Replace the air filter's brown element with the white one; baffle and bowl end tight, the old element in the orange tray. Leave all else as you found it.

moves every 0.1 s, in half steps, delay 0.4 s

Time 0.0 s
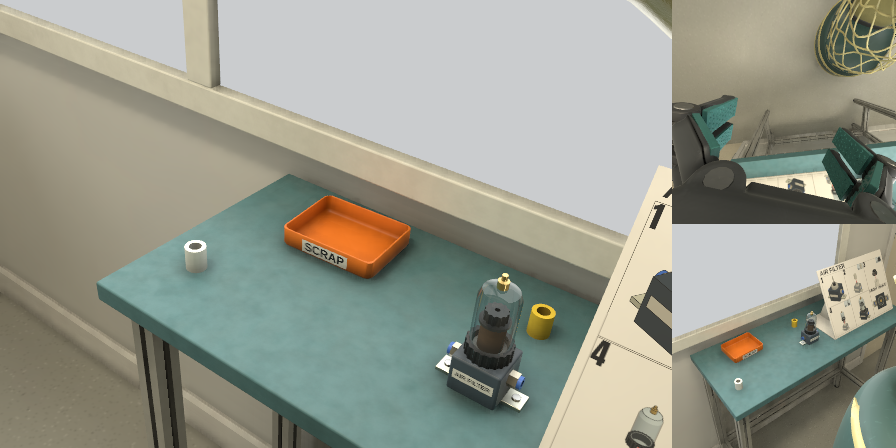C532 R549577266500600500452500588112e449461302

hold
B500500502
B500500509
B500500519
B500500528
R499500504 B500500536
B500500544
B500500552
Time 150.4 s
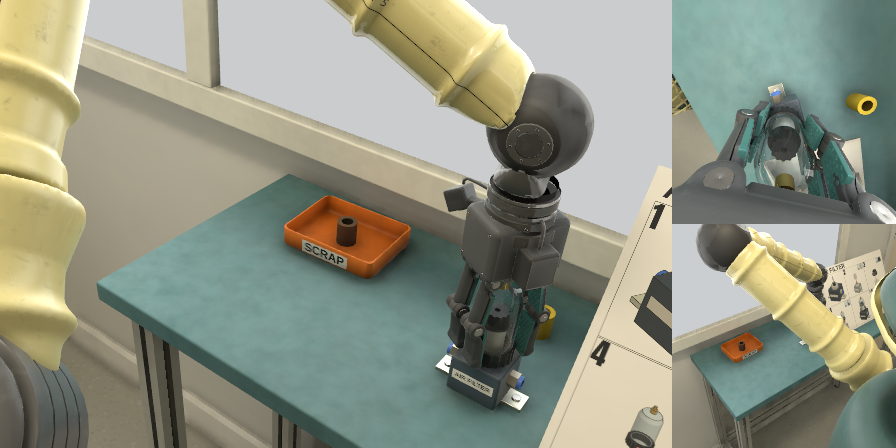C532 R547618389500600501597499524046e447503423

R497504495498610501500
R497504497498608499500e495564532
R497504497498606499500e494562529
R497504497498604499514e497560526
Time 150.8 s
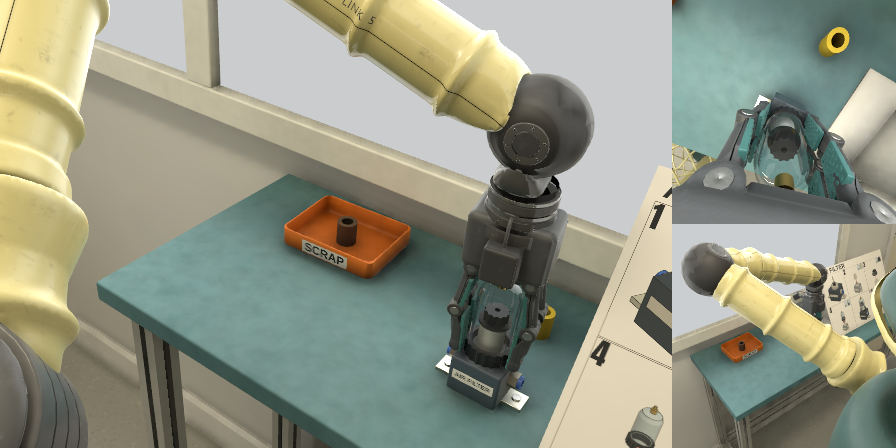C532 R547618389500600501583500445046e443517433

R497504497499568502500
R497502497499520502500
R500498500500466500500e499490496
R499498502500420500500
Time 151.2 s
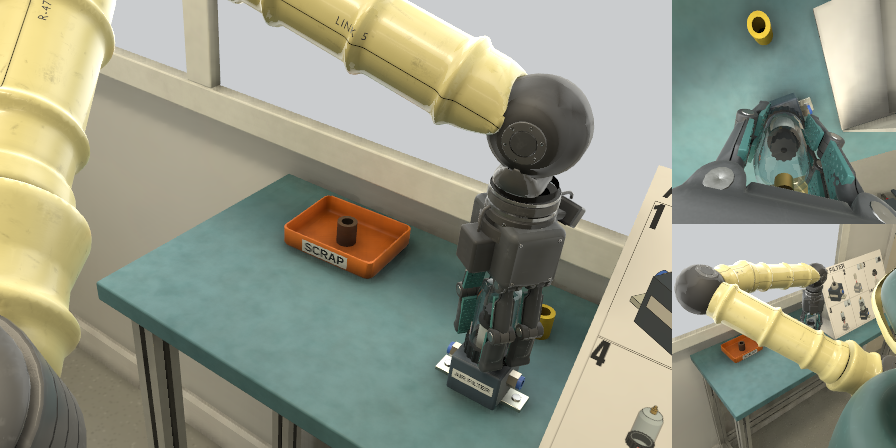C532 R547618389501600501518500402046e442530440

R498500499500398500500e500452479
R499498496500394500500
R501498498500394500500e504444472
R500498500500394500500
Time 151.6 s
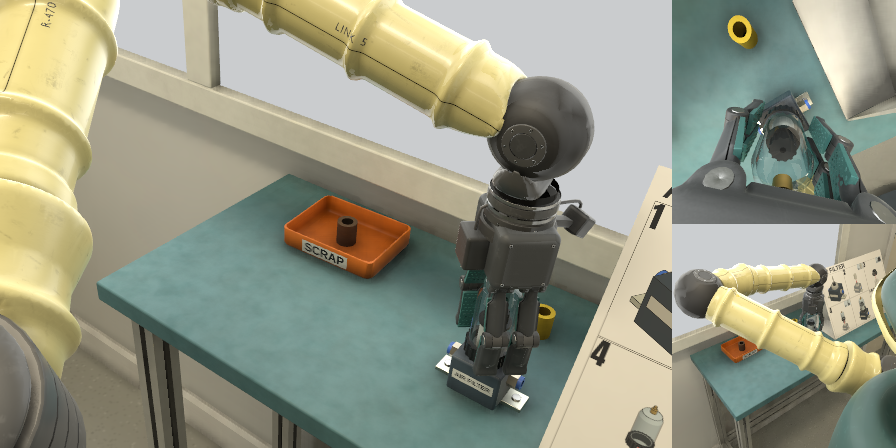C532 R547618389500600500518500402060e442533441

R500500500500394500500e505444468
R498498499500394500500
R498498499500394500500e510440459
R500498500500394500500
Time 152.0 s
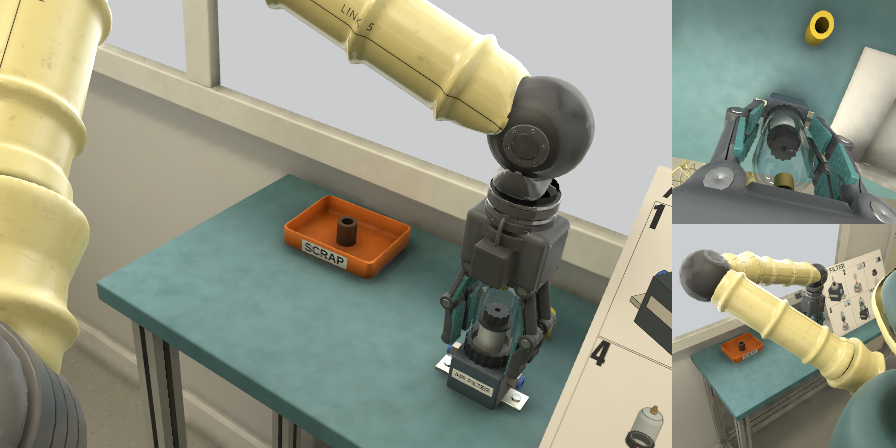C532 R547618388500600500583500445060e443521436

R500498500500394500500e516436451
R500498500500394500500e520436447
R498498499500394500500e523436442
R498498499500394500500
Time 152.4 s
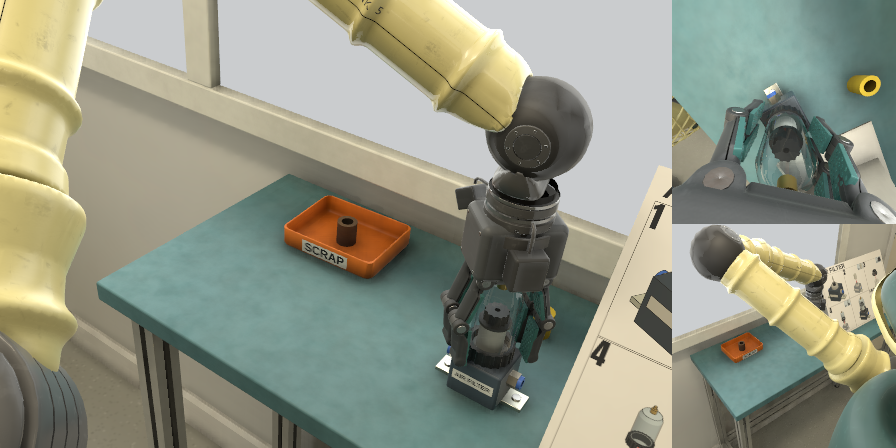C532 R547618388500600500598500522060e446508427

R500498500500394500500e531436430
R500498500500396500460
R498498499500432500460
R498498499500482500460e503492488
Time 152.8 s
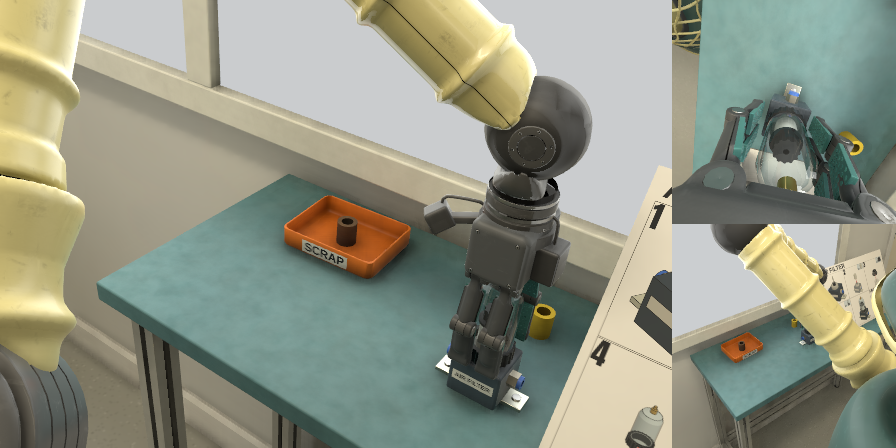C532 R547618388500600500551500586060e450494416

R499498498500536500490
R499500498500580500490e471550562
R499500498500600500490
R499500498498606499500e468570574
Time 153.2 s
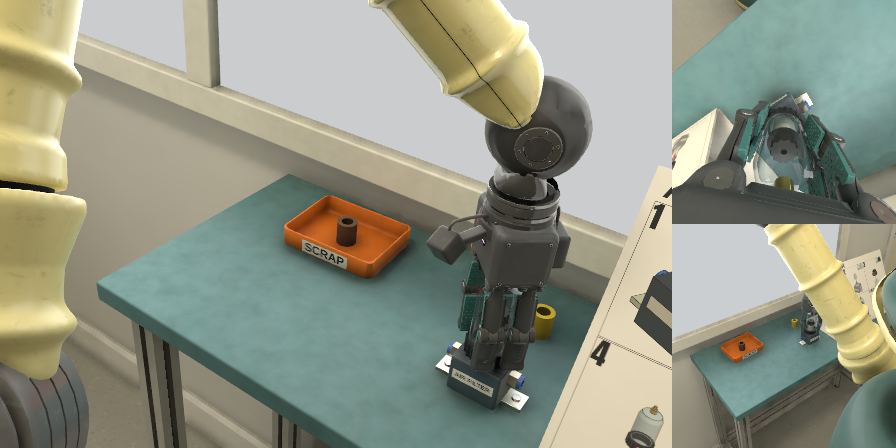C532 R547618388500600500493500600047e457481401

R499500496498606499500e469574572
R499500496498604499500
R497500495498606499500e476574562
R497500495498606499500
